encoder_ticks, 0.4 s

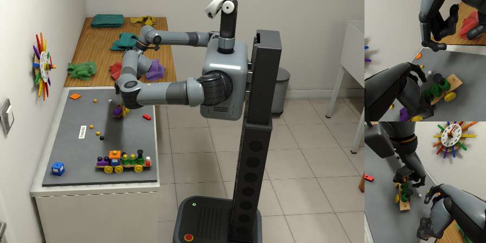R joints 6 73 -3 125 79 -65 -4, 511 -292 137, 0 0 -100, 76 65 0, 21, tips 17 20 107, 26 72 109, 6 44 75, -13 40 66. L joints 78 18 -70 84 -136 78 -107, 519 -165 86, 0 0 -100, -99 16 0, 21, tips 17 -21 108, 26 -73 109, 6 -44 74, -13 -40 66. Torso joints 613. Base. Camera 28 1480 1073, 10 -83 -55, -99 -14 3
2113,2877,2011,3469,2951,1312,2003,21,17,20,107,26,72,109,6,44,75,-13,40,66,2938,2252,1247,3000,499,2939,835,21,17,-21,108,26,-73,109,6,-44,74,-13,-40,66,613,0,0,2048

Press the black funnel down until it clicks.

2199,2827,1867,3517,2819,1317,2127,22,17,20,107,27,73,109,6,44,75,-13,40,66,2907,2412,1242,3130,516,2952,874,21,17,-20,108,27,-73,109,6,-44,75,-13,-40,66,613,0,0,2049
